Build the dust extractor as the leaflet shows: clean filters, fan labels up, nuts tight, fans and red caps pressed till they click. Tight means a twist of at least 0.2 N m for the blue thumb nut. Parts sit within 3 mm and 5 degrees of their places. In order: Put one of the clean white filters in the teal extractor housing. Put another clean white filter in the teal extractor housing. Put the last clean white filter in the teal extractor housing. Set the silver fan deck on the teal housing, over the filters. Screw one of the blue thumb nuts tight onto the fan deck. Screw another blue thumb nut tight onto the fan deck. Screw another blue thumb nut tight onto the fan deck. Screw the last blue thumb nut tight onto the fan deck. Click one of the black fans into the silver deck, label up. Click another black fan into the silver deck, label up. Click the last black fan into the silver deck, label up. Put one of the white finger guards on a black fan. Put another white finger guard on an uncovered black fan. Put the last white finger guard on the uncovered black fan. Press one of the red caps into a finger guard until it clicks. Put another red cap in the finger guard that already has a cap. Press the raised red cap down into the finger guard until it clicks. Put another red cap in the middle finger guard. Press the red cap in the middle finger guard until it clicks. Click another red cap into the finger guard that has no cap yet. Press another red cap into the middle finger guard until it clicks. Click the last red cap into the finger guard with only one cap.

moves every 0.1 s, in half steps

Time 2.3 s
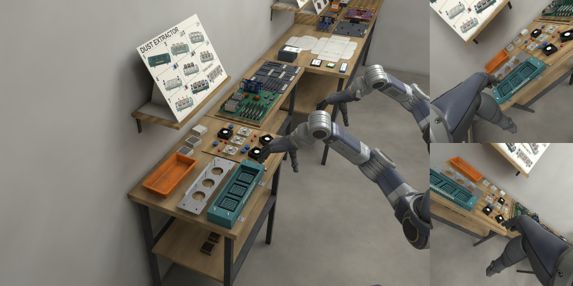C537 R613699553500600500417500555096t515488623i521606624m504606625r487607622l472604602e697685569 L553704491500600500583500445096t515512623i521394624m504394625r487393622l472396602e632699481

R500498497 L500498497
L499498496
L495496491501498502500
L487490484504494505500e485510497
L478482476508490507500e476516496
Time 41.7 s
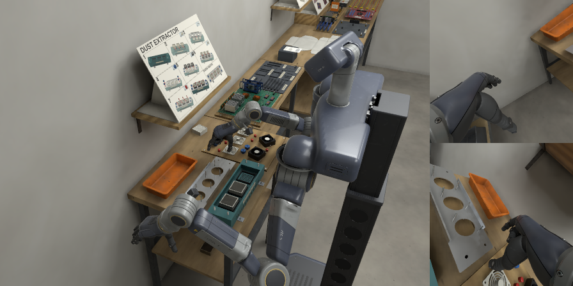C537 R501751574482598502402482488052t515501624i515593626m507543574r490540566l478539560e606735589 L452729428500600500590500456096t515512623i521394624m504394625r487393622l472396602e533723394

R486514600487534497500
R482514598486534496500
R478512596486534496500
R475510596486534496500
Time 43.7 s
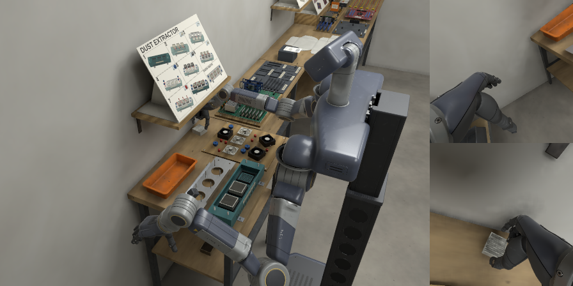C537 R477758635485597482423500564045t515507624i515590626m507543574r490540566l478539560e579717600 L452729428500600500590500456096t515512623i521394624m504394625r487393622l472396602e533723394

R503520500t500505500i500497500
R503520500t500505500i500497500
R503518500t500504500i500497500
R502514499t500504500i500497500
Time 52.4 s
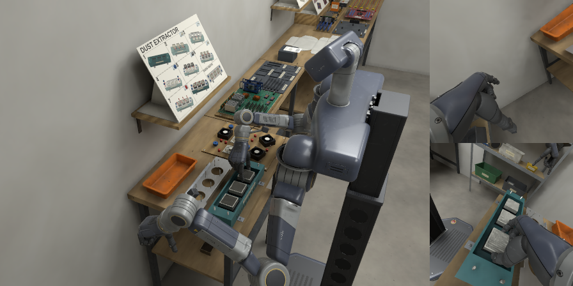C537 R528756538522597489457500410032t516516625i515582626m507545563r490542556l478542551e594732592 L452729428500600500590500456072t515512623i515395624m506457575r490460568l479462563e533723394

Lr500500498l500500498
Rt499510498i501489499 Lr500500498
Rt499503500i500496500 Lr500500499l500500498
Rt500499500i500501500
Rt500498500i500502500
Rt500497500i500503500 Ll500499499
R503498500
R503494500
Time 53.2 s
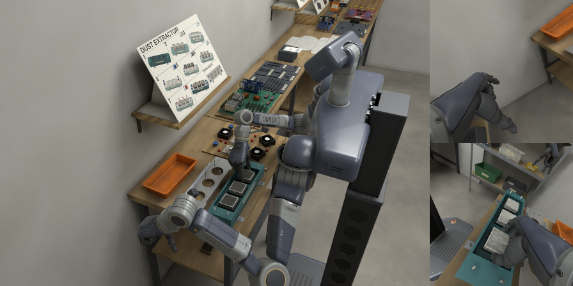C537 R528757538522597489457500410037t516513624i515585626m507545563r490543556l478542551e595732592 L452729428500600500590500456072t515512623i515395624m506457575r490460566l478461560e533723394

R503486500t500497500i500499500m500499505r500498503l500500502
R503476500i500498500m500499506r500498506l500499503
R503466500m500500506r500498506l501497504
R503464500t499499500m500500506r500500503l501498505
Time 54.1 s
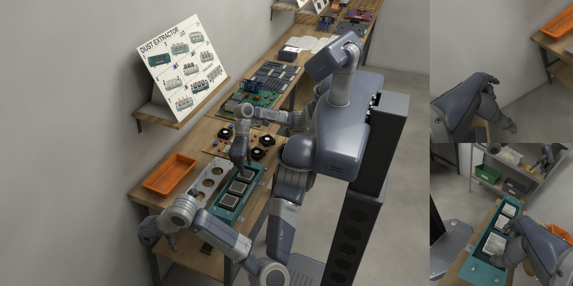C537 R529749538522597489457500410039t515510625i515584626m507543574r490540565l479539559e592729594 L452729428500600500590500456072t515512623i515395624m506457575r490460566l478461559e533723394

hold
hold
hold
R498488501501506502500t500501500i500499500 L505488512t500498500i500504501
R497478503503512503500t500509500i500491500 L507482528t500490502i500516502
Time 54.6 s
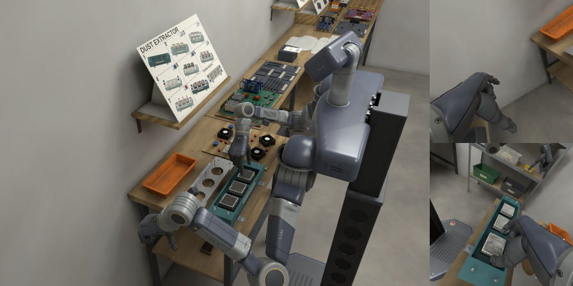C537 R528748538521597489455500411039t515510625i515584626m507543574r490540566l479539559e592729594 L453728429500600500590500456070t515512623i515396624m506457575r490460566l478461559e532723394

R495480504505522503500t500511500i500488500e505494509 L511484551t500487501i500517501
R492486506507532502500t500511500i500488500 L514494574t500485501i500513501
R491488508507534502500t500510500i500494500 L518504591t500489500i500511500
R488492507507534502500t500502500i500495500 L522510601t500489500i500512500e471508524
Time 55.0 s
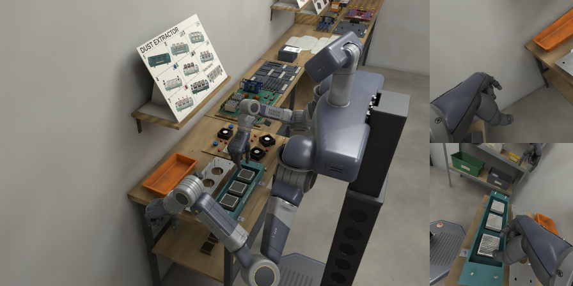C537 R526744539517598490435503424019t515524625i515571626m507543574r490540566l479539559e593729595 L456727447500600500590500456043t515494625i515417626m506457575r490460566l478461559e527724397

R485496507508536504500t500503500 L521516604t500488500i500510500e468506527
R487496506508536504500t500502499i500495499 L521518604t500489500i500512500
R487496506508534504500t501508498i501492498m500500499r500500499l500500499 L521520604t500490500i500507500
R488498507508534504500t500502499i500497499m499500500r500500501l500500501 L520522603t500491500i500506500
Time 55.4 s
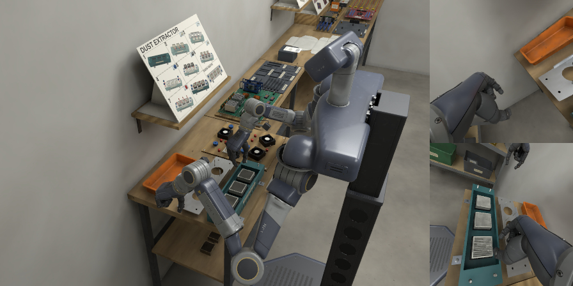C537 R522744541512599492417506445010t516528623i516564624m507543573r490540565l479539559e594729595 L460732470500600500590500456023t515481625i515429626m506457575r490460566l478461559e519725404

R487500506508534504500t500505499i500495499m500500499r500500499l500500499 L519524601t500495500i500502500e459504544
R485498507508534504500t501508498i501493498m500500497r500500497l500500497 L520526600t500492498i501514497m500500499r500500499l501500499e459502547
R485498507508534501500t500510498i501491498l501500497 L520528600t500498500i500503500r499500500l501500500e459502554
R487500506508534501500t499495502i499507502m500500502r500500502l500500502 L522530601t501491498i501509498r500500499e463504559
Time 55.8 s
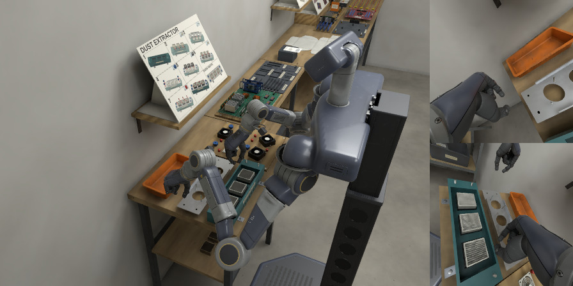C537 R519744542509599495406507466000t516535622i517557623m507543571r490540563l479539557e593730594 L463737490500600500590499456012t515474624i516438624m506457574r490460566l479461559e510726415

R487500506508534504500m500500502r500500502l500500502 L520532600t502478494i503518494m500500497r500500497l500500498e466504562
R487500506508536504500m500500502 L521534597t499500500i499496500m500500501r500500501l500500501e470504564
R487500506508536504500m500500501r500500501l500500501 L519536588t499507502i498490502r500500501l500500501e477504560
R487502506508534504500 L514536577
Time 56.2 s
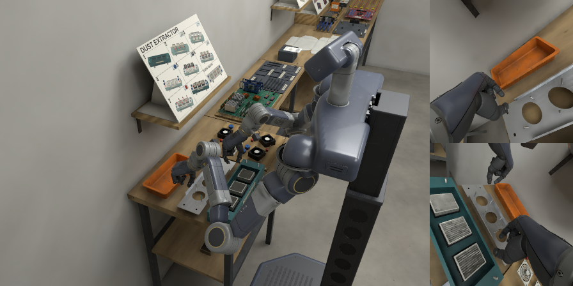C537 R515744544506600499400506493014t515527625i515567626m507543573r490540565l479539559e588730592 L467745511500600500590499456006t515469623i516438624m506457574r490460566l479461559e503727429

R485504504510534502500 L512532555
R485504504510534502500e465494492 L510526534
R487506503508534504500e467496491 L506516513
R488510505508534504500 L501504502
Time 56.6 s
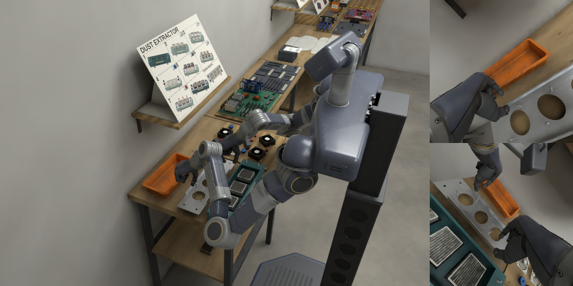C537 R511745546504600504403503523014t515526625i515567626m507543574r490540566l479539560e581730590 L469751520500600500590500456014t515474624i515433625m506456575r490460566l479461560e503728435

R490514503510534502500
R494516502508532501500
R497520500506524501500
R497522500504516502500
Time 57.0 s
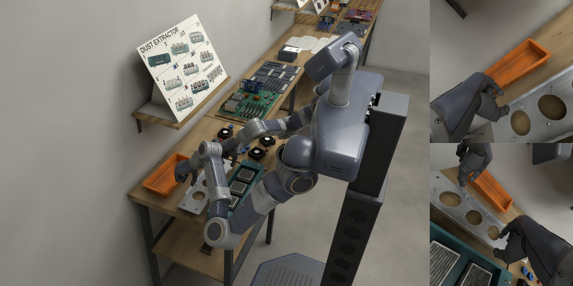C537 R509749546505600508409501542014t515526625i515567626m507543574r490540566l479539560e576731586 L469751520500600500590500456014t515474624i515433625m506456575r490460566l479461560e503728435

R500516500 L503498500
hold
hold
hold
R502508499t500507500i500494500 L500512497500502500500t500494500i500504500
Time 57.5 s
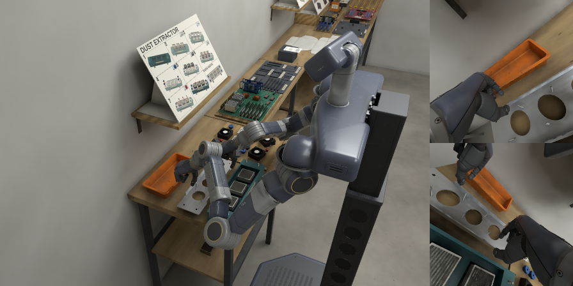C537 R509751546505599509410500545014t515526625i515567626m507543574r490540566l479539560e577732585 L469751520500600500590500456014t515474624i515433625m506456575r490460566l479461560e503728435

R502520499 L502524496
R503528500t500507500i500493500 L502528496i500504500
R503528500500502500500t500506500i501493500e514504501 L502530499t500495500i501504500
R503528500t500506500i501493500 L502528499t500496500i501504500
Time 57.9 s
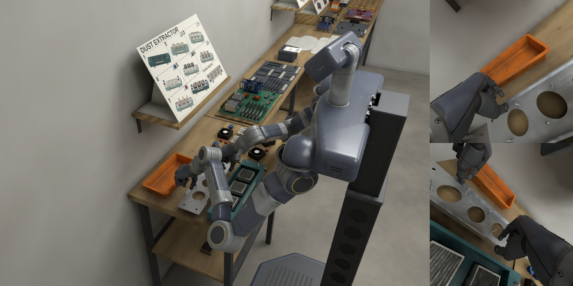C537 R509757546505599509411500545003t515534625i515560626m507543574r490540566l479539560e580734585 L469757519500600500589500455005t515468624i515438625m506457575r490460566l479461560e506731433

R500524500500500500500t500506500i501493500 L503524500t500496500i501504500
R502516499t500506499i501493499 L503516500t500495500i500504500
R502508499t500503499i500496499 L502508499i500504500
Rt501508497i501493497m500500499r500500499l500500499 Lt500495500i500504500
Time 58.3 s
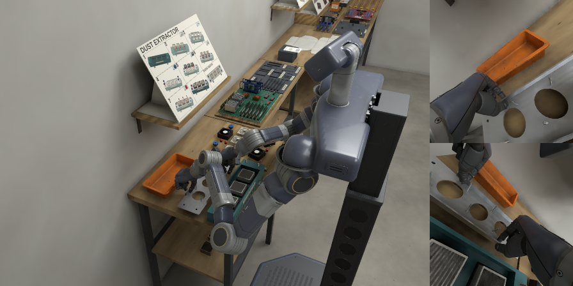C537 R509760546505599509411500545000t515539625i516554626m507543574r490540566l479539560e581735584 L469761519500600500589500455000t515463625i516442625m506457575r490460566l479461560e508732433

Rt502515494i503486494m500500497r500500497l500500497 Lt500495500i501504500
Rt503520492i504481491l501500497 Li501504500
Rm500500497r500500497 Lt500497499i500501500
Rm500500497r500500497l501501497 Lt501490497i501508497m500500498r500500499l500500499
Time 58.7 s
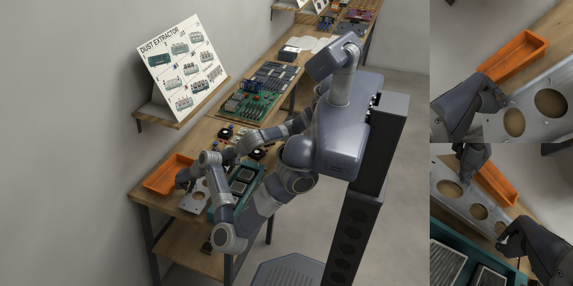C537 R509761546505599509411500545000t515540624i516552625m507543571r491540563l479539557e582735584 L469761519500600500589500455000t515460625i517445626m506457575r490460566l479461560e508732433

Rm500500497 Lt501483493i502515493m500500497r500500497l500500497
Rm500500497r500500497 Lt502479491i503519491m500500497l501500497
Rm500500497r500500497l500500498 Lm500500497r500500497
Lm500500497r500500497l501499498
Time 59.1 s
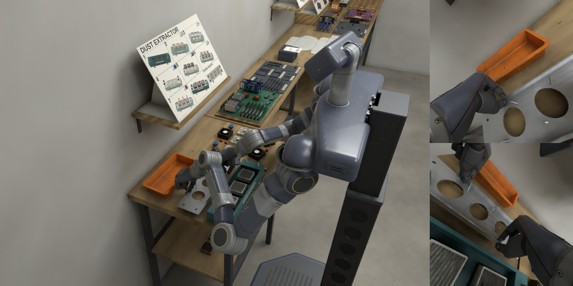C537 R509761546505599509411501545000t515540624i517552625m507544567r491540560l479540554e582735584 L468761519500600500589500455000t517458624i520446625m506456571r490460563l479461557e508732433

Rm500500497r499501498l500500498 Lm500500497l501500498
Li499519491m500500497r500500497l500500498
Li498519491m500500497r500500497l500500498
R502496499m500501498r500501499l500501499 L504496502
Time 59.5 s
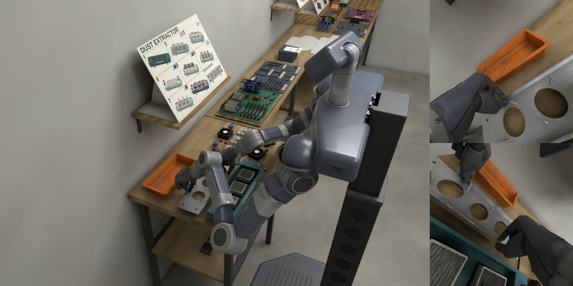C537 R509761546505599509411500545000t515540624i517552625m507544564r490541558l479540552e582735584 L469761519500600500589500455000t515458624i516446625m506456567r490460560l479460554e508732433

R503484500 L502484499t503480492m500500497r500499497l500499498e487488500
R504468499 L503468497
R511450494r500501499l500501499 L512450495
R524440488 L524438491m500499498r500499499l500499499
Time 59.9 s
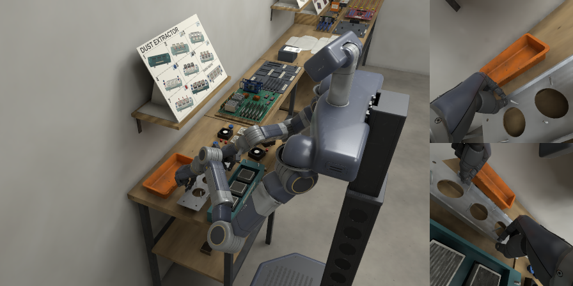C537 R510754546505599509411501545000t515540624i517552625m507545563r490542557l478541551e579734584 L469755519500600500589500455000t516458624i518446625m506456565r490459557l478459552e505730433

R548442476e476490499 L548440476
R566450464e468478508 L570450465
R560466466e446426547 L563468469t502481492r499499499
R546480477e439396564 L545482479
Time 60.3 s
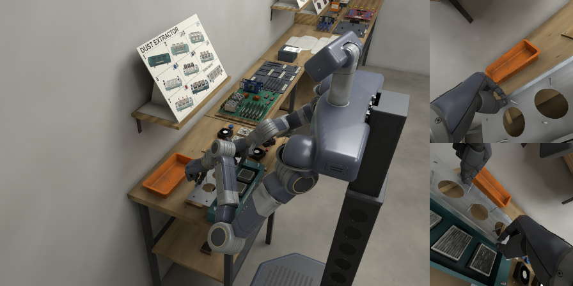C537 R522744540504600509411500545000t515540624i517552625m507545563r490542556l478542551e571726589 L481744513500600500589501455000t516458624i518446625m506455563r490458556l478458551e506730431

R537488485e444402546 L537488485
R534488485e451416525 L536488484
R534486482e452420511 L537486482
R548488473e442410499 L548488476
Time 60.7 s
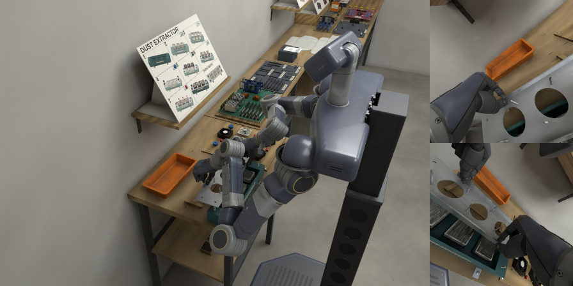C537 R529741537505599509411500545000t515540624i517552625m507545563r490542556l478542551e559706595 L488742509500600500589500455000t516458624i518446625m506455563r490458556l478458551e508731430

R561492467e431402479 L561492470
R552504475e446422475 L552504475
R530518486e471458480 L531520485
R513518494e487480490 L513518494
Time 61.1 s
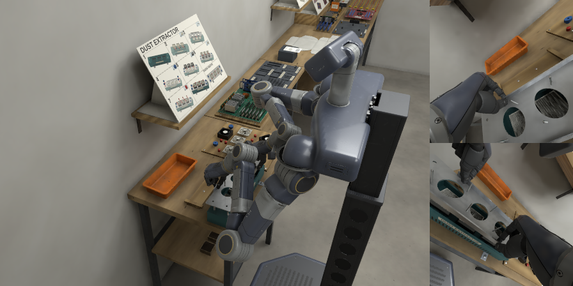C537 R539743531504599509411500545000t515540624i517552625m507545563r490542556l478542551e548691591 L498743504500600500589500455000t516458624i518446625m506455563r490458556l478458551e513734427

Re496488498 L506506501
R503500500
Lt503481492r500499500
hold
hold
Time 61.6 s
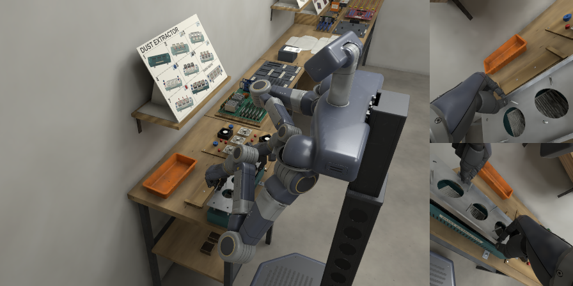C537 R540744531505599509411500545000t515540624i517552625m507545563r490542556l478542551e547690590 L499744504500600500589500455000t517458624i518446625m506455563r490458556l478458551e513735427

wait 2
R500498497
hold
R502498499
hold
R502500499 L504500499
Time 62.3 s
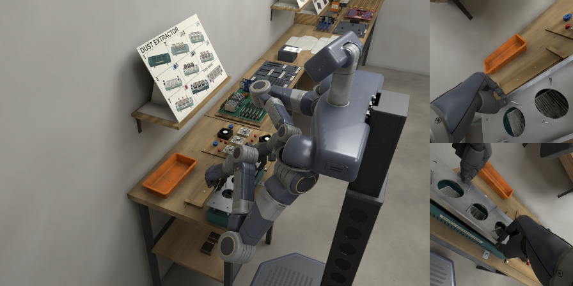C537 R540744531505599509411501545000t515540624i517552625m507545563r490542556l478542551e547690590 L499744504500600500589500455000t517458624i518446625m506455563r490457556l478458551e513735427

R502502499503498500500e493486498 L505504496501498502500
R502504499504496502500e491482495 L505506496
R502506499e493484495 L503508497503498500500
R502510499e494482499 L502508499
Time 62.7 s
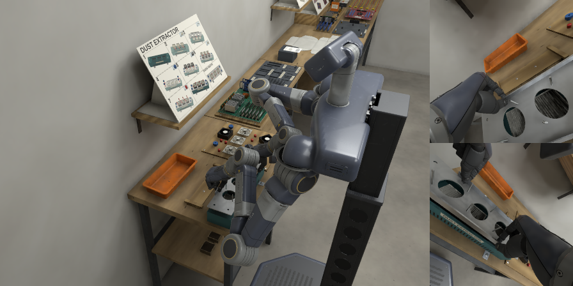C537 R539745531504599511410499543000t515540624i517552625m507545563r490542556l478542551e545687589 L499745503500600501590501456000t517458624i518446625m506455563r490457556l478458551e516736425

R502510499e494482499 L503508500
R503508500e496484498 L503510500t504481492
R501508502e496482495 L503510500
R502510499e493480498 L502508499
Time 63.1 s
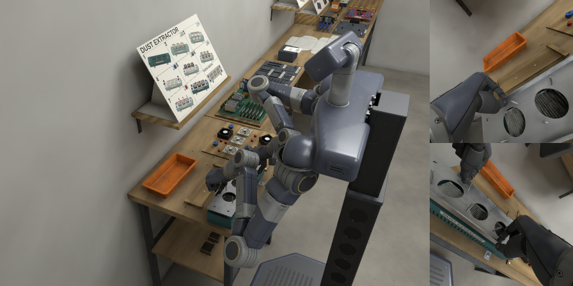C537 R539748531504599511410499544000t515540624i517552625m507545563r490542556l478542551e544684588 L499748504500600501590501456000t517458624i519446625m506455563r490457556l478458551e517736423

R502510499e493480495 L503508500
R502508499e495486494 L503510500
R502508499e495488494 L503510500
R502510499e495488494 L502508499
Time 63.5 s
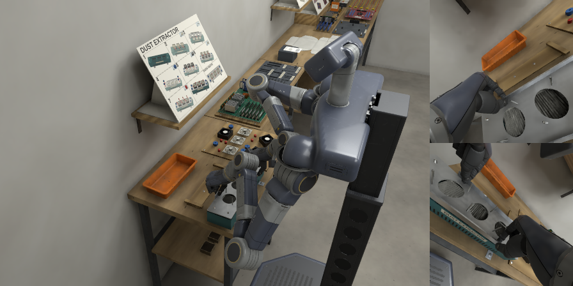C537 R540750531504599511410499544000t515540624i517552625m507545563r490542556l478542551e543680586 L499750504500600501590501456000t517458624i519446625m506455563r490457556l478458551e519737422

R502510499e496492495 L503508500
R502506499t503520491i503483492r500501499 L503508500
R502502499
R502498499 L503498500
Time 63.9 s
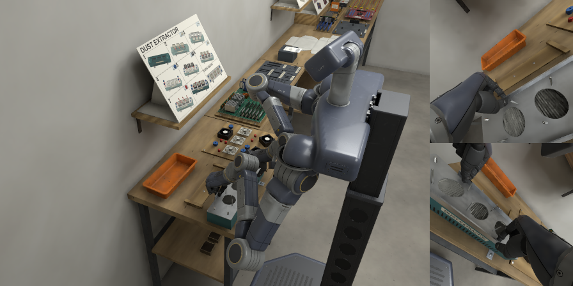C537 R540751531504599511410499544000t515540624i519552625m507545563r490543556l478542551e542680585 L499752503499600502590501456000t517458624i519446625m506455563r490457556l478458551e520736421

hold
hold
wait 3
R502496499t502517494 L504496499t504484493i501518492
R500494500t501507498i500493498 L504494499t502493498i500507498
